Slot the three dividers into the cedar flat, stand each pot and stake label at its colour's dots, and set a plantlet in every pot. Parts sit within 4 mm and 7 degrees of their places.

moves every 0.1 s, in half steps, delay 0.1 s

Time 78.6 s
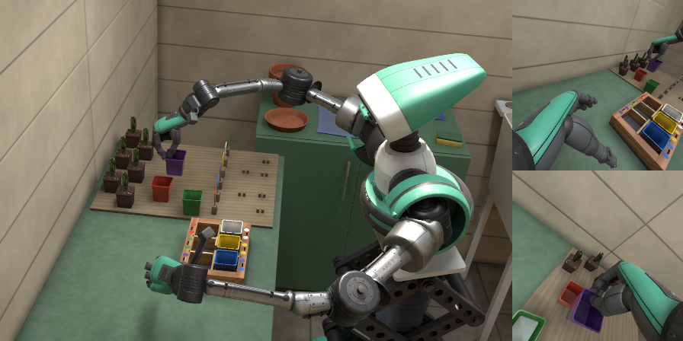C531 R454737652499600500401499510000t515538624i523551625m506552625r491540558l479540553e544702704 L475746533529572563591500459096t515512623i521394624m504394625r487393622l472396602e564727501

R530488396r499501499l500501499
R530492396501500498500
R528494396e476484435
R528498396r500501499
R530498396500498500500
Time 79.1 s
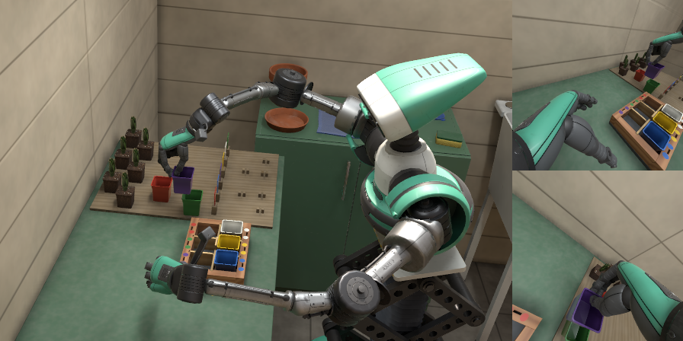C531 R462735623500600500400500510000t515538624i523551625m506552625r490542557l478541551e537698689 L475746533529572563591500459096t515512623i521394624m504394625r487393622l472396602e564727501

R530502396
R528504398e488490422
R530506396
R530508396
R530514396501498498500
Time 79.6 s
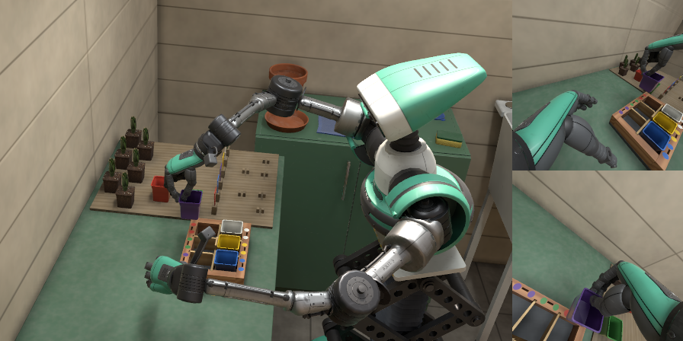C531 R469736595501600500400501509000t515538624i523551625m506552625r490542556l478542551e533696669 L475746533529572563591500459096t515512623i521394624m504394625r487393622l472396602e564727501

R528518398
R528524404e511506414
R521534431
R513538460
R504526485
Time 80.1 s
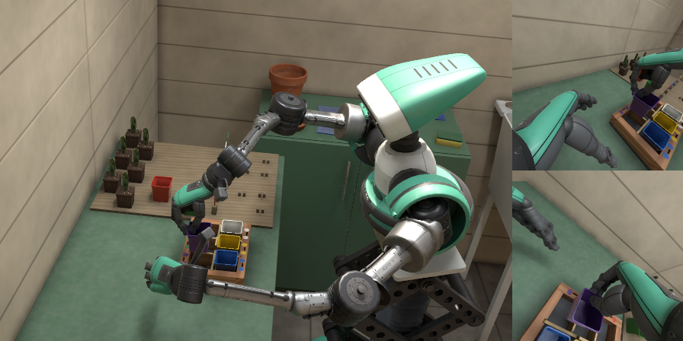C531 R476742570502600501400502508000t515538624i523551625m506552625r490542556l478542551e534698646 L475746533529572563591500459096t515512623i521394624m504394625r487393622l472396602e564727501

R501508496
hold
hold
R504504499493500502500
R506512500489502503500
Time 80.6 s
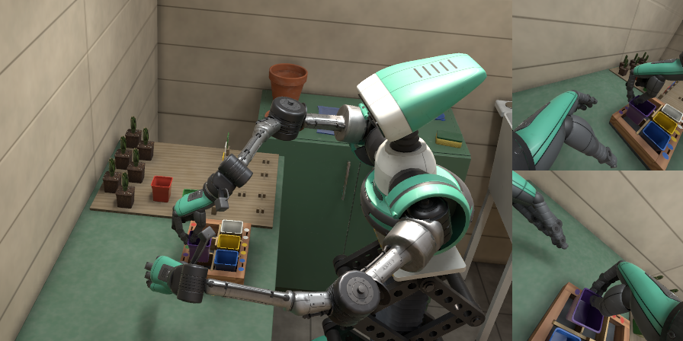C531 R476745568502600501400502508000t515538624i523551625m506552625r490542556l478542551e534700645 L475746533529572563591500459096t515512623i521394624m504394625r487393622l472396602e564727501

R504530501491504504500
R501546502
R502552501500502500500
R500546500500502500500
R500528500500502500500
